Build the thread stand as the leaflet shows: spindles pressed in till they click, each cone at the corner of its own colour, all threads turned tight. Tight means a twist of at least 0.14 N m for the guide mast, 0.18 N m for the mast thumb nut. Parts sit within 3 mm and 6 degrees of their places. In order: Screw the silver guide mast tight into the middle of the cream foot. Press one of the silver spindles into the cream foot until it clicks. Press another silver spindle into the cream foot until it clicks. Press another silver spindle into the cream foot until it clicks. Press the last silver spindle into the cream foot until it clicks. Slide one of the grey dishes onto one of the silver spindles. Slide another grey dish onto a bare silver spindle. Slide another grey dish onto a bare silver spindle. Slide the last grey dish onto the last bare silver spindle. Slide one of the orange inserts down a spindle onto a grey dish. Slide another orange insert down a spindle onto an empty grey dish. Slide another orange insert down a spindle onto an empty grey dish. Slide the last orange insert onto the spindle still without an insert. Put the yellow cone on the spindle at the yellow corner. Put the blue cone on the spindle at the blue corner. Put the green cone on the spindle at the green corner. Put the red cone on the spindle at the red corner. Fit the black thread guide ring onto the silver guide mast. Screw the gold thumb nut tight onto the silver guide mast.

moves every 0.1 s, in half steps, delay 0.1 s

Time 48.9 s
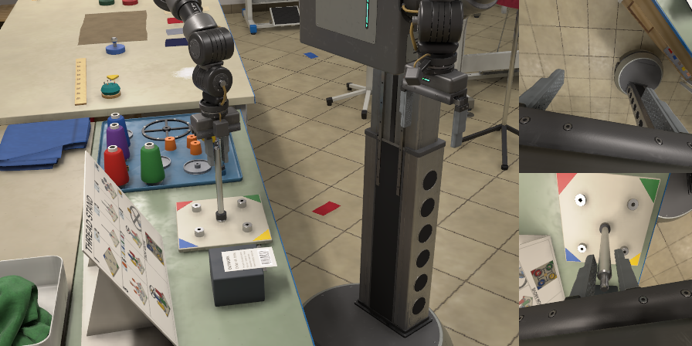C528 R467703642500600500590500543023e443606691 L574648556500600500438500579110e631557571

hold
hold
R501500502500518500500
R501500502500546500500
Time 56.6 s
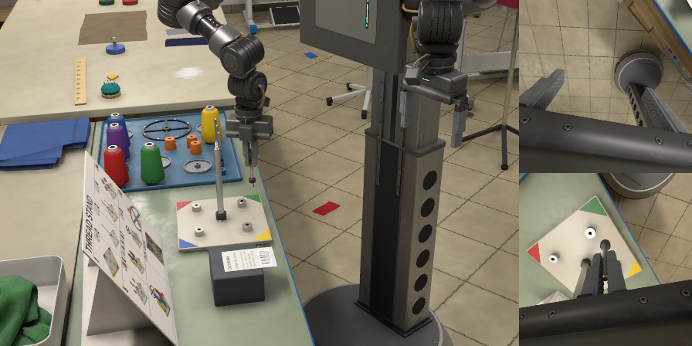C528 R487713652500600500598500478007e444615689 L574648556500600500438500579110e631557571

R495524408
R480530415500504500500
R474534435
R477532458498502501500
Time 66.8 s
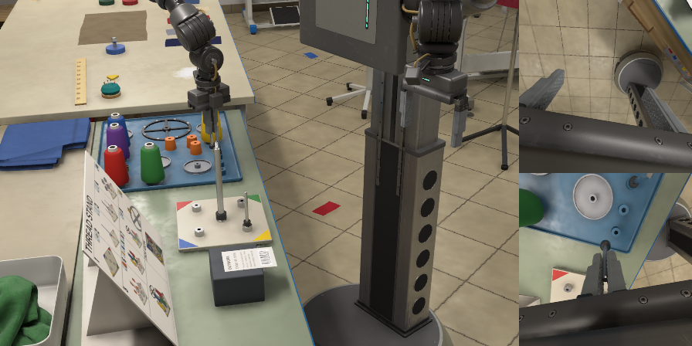C528 R457711704500600500579500561007e425614748 L574648556500600500438500579110e631557571

R469488389500498500500
R467492390e513488409
R467496390498498501500e516490417
R467498390
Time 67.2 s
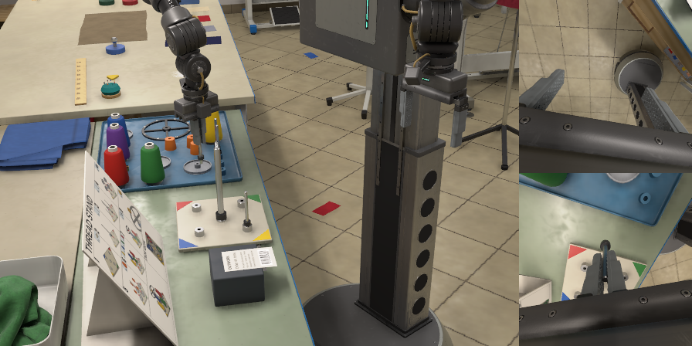C528 R451709684500600501578499562007e426611730 L574648556500600500438500579110e631557571

R469502389498498501500
R474506391
R480510389
R488514394
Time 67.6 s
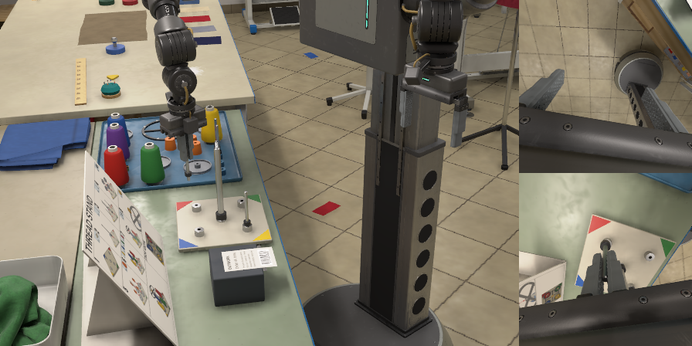C528 R444710658500600500578499563007e431612712 L574648556500600500438500579110e631557571

R496518401
R508524409499498503500
R519530419
R532534429e559526426
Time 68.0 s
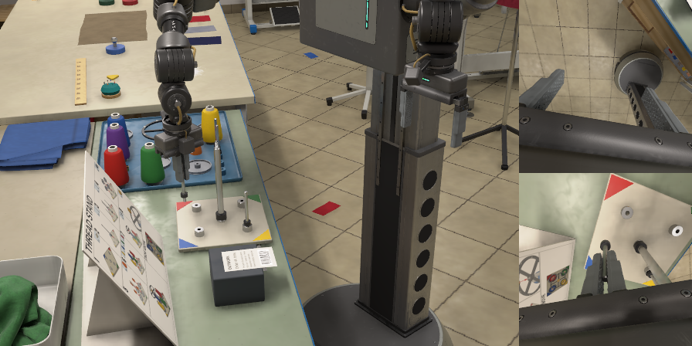C528 R445714638500600500577500564007e441616694 L574648556500600500438500579110e631557571

R542536436500498500500
R538532453
R531528471
R517516488
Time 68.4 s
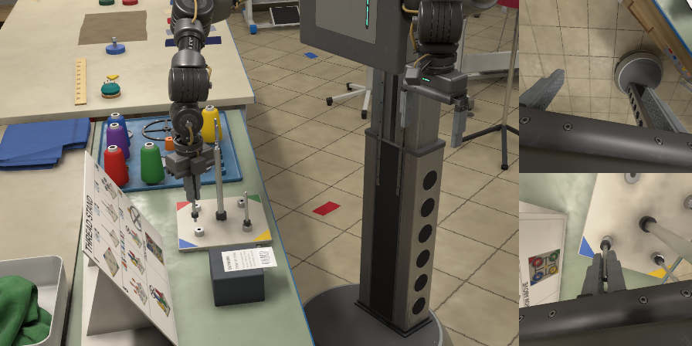C528 R452721626500600501576500564007e453622680 L575648556500600500438500579110e631557571

hold
hold
hold
R500500500
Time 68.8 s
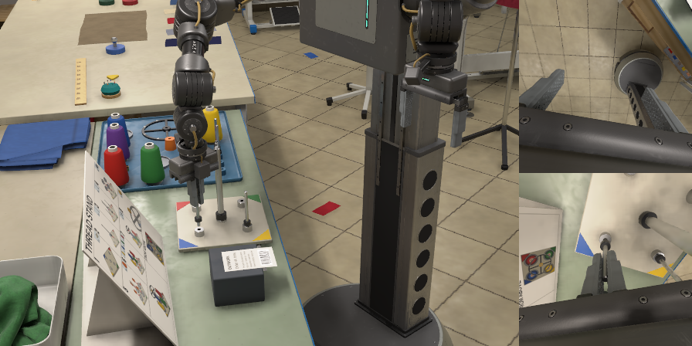C528 R453722625500600500576500564007e455623679 L574648556500600500438500579110e631557571

R500502500
R500506500
R499508503
R499510503
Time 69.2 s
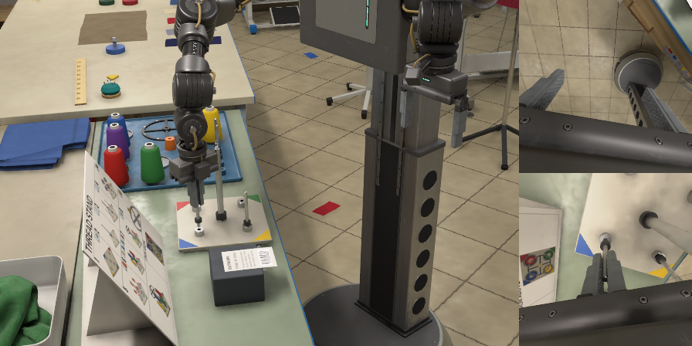C528 R454723625500600500576500564007e455624679 L575648556500600500438500579110e631557571

R500512500
R500512500
R502510499
R500516500
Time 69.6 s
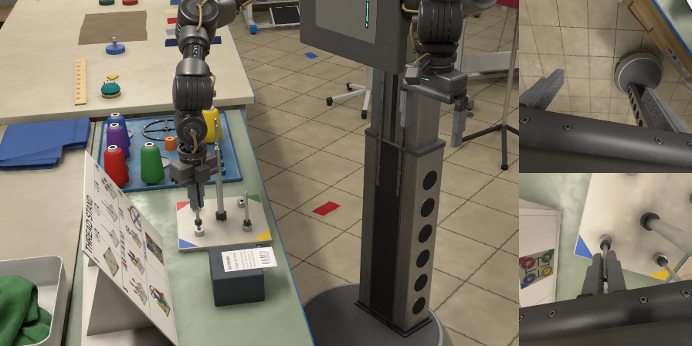C528 R453725625500600500576500564007e456625678 L575648556500600500438500579110e631557571

R500520500
R497502499500500500500
hold
R497500499
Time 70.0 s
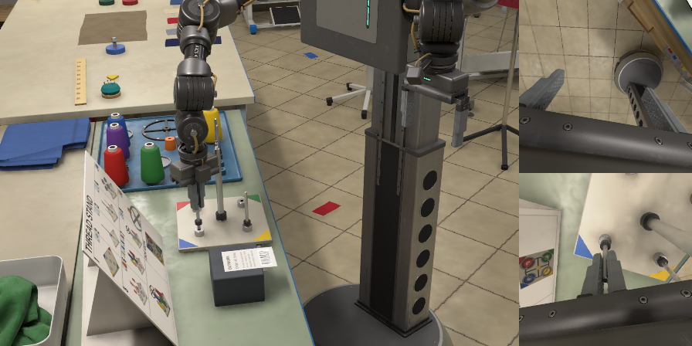C528 R453725625499600500576500565007e456626678 L575648556500600500438500579110e631557571

hold
hold
hold
R500500500499500498500
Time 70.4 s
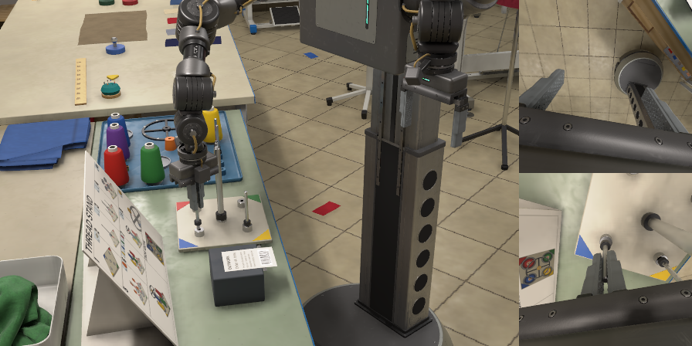C528 R453725625499600501576500564007e456626678 L575648556500600500438500579110e631557571

R500500500
hold
R503498501
hold
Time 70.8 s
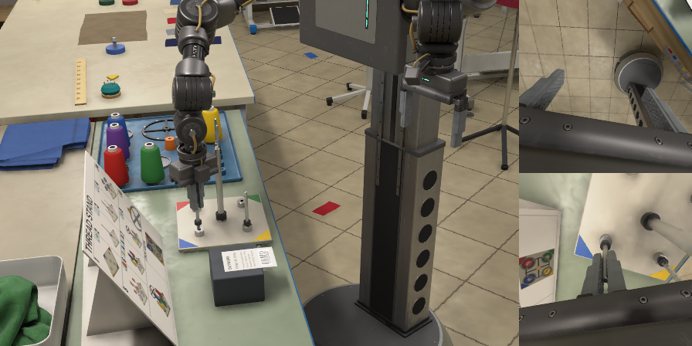C528 R453725625500600500576500564007e456626678 L574648556500600500438500579110e631557571

R500498500
hold
hold
hold
R500490500
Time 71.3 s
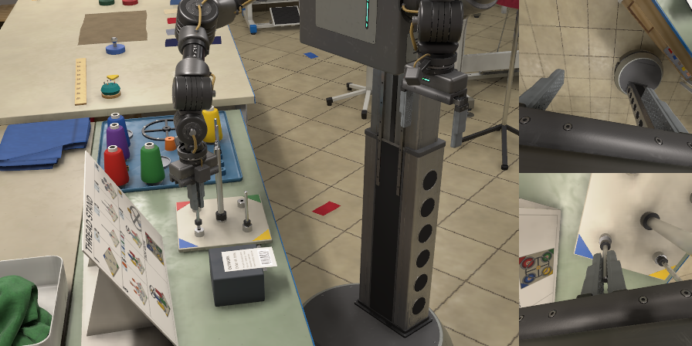C528 R453725625500600500576500564007e456625679 L574648556500600500438500579110e631557571

R500480500
hold
R501494502
hold
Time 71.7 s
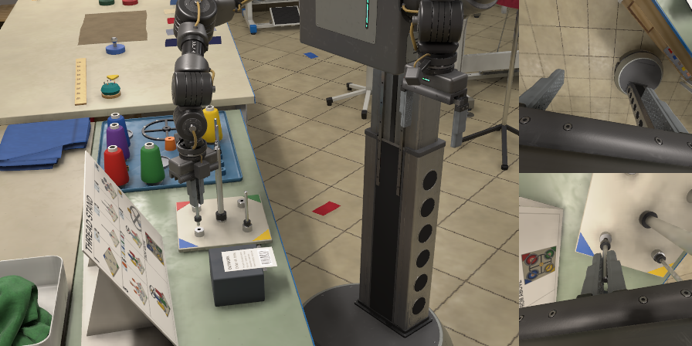C528 R453722625500600500576500564007e455624679 L575648556500600500438500579110e631557571

hold
hold
R500502500
R500504500
R500508500
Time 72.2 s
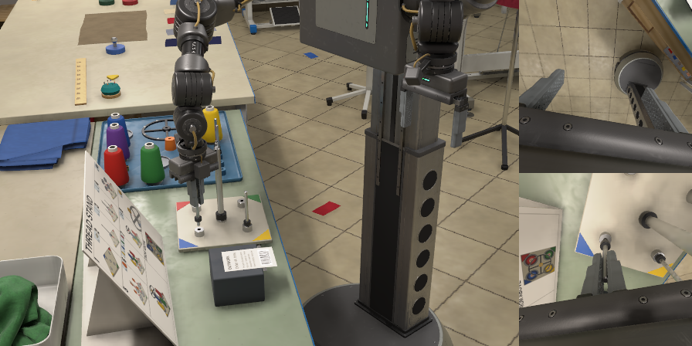C528 R454723625500600500576500564007e455624679 L574648556500600500438500579110e631557571

R500510500
R501512502
R501512502
R500512500
